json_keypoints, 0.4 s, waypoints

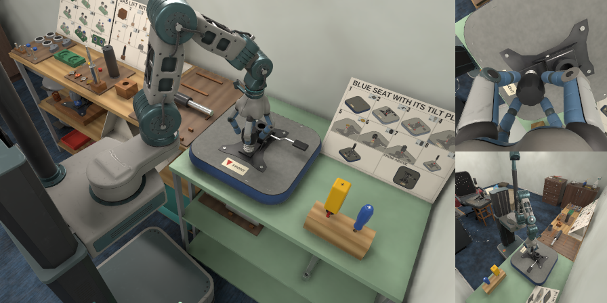R 500 -125 160, -1 0 -100, 49 -87 0, 62, tips 0 -40 158, 40 0 157, 0 40 157, -40 0 158. Base. Camera -169 -617 921, 52 46 -72, 68 -73 2
{"arm": {"points": [500.3, -125.3, 280.0, 479.5, -89.9, 160.1, 519.8, -160.8, 159.9], "thumb": [0.0, -40.4, 157.7], "index": [40.2, 0.0, 157.4], "middle": [0.0, 40.1, 157.4], "ring": [-40.4, 0.0, 157.6]}, "base": [0.0, 0.0, 0.000]}

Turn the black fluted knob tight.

{"arm": {"points": [499.6, -125.5, 280.0, 458.5, -120.9, 160.2, 539.5, -130.6, 159.8], "thumb": [0.0, -39.9, 157.2], "index": [39.6, 0.0, 157.3], "middle": [0.0, 39.7, 157.4], "ring": [-40.0, 0.0, 157.5]}, "base": [-0.1, 0.0, 0.000]}
